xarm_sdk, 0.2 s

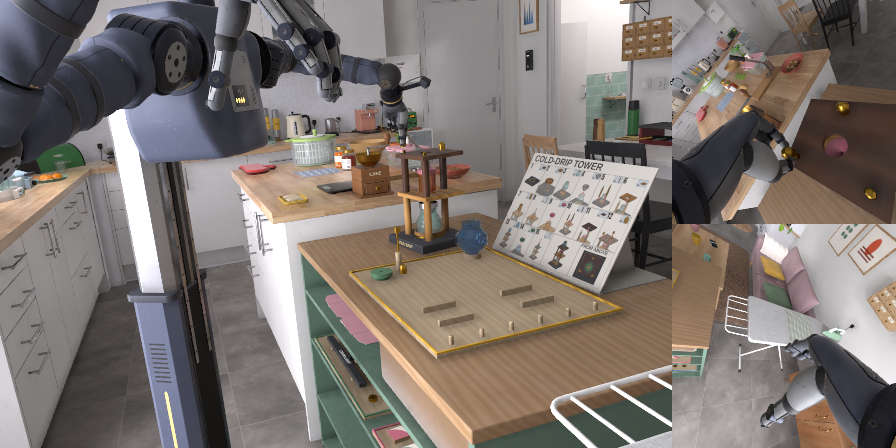R 374 -500 499, 0 0 -100, 100 0 0, 96, tips 15 -12 123, 21 106 124, 4 106 125, -13 107 122, -28 104 102. L 328 685 324, 0 1 -100, 1 -100 -1, 6, tips 15 -33 124, 16 -62 125, 6 -45 62, -10 -43 56, -22 -42 50. Base. Camera 564 -992 496, -27 93 -24, 96 25 -9
right.set_servo_cartesian([374.2, -499.6, 499.3, -180.0, 0.0, 90.0])
right.set_gripper_position(850)
right.move_thumb(14.9, -12.0, 123.1)
right.move_index(21.1, 105.7, 124.2)
right.move_middle(3.9, 106.3, 125.3)
right.move_ring(-12.5, 106.7, 121.6)
right.move_little(-28.2, 104.4, 102.2)
left.set_servo_cartesian([327.7, 685.2, 323.8, -179.5, -0.3, 0.6])
left.set_gripper_position(51)
left.move_thumb(15.3, -32.9, 123.9)
left.move_index(15.8, -62.5, 125.3)
left.move_middle(6.2, -45.0, 62.4)
left.move_ring(-10.0, -42.7, 55.7)
left.move_little(-21.9, -42.0, 50.4)
base.move(0.0, 0.0, 0.0)

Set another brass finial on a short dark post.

right.set_servo_cartesian([374.0, -499.9, 499.3, -180.0, 0.0, 90.0])
left.set_servo_cartesian([327.9, 685.2, 321.7, -181.0, 0.2, 0.6])
left.set_gripper_position(0)
left.move_thumb(16.2, -44.4, 120.6)
left.move_index(16.5, -52.0, 122.3)
left.move_middle(6.2, -44.5, 62.7)
left.move_ring(-10.1, -43.0, 55.6)
left.move_little(-21.6, -42.0, 50.3)
